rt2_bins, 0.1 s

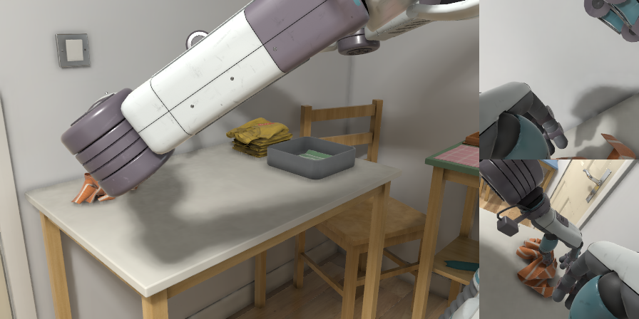R 822 -52 146, 0 0 -100, 46 89 0, 38, tips 21 29 153, 30 88 155, 6 88 155. L 897 122 49, 32 0 -95, -95 1 -32, 18, tips 22 -39 153, 30 -77 154, 6 -78 154. Camera -117 753 439, 61 -73 -30, -77 -64 0

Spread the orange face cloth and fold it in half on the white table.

0 128 128 128 128 128 128 173 128 128 128 128 128 128 128 128 128 128 128 128 128 131 128 226 128 128 128 128 130 128 128 129 128
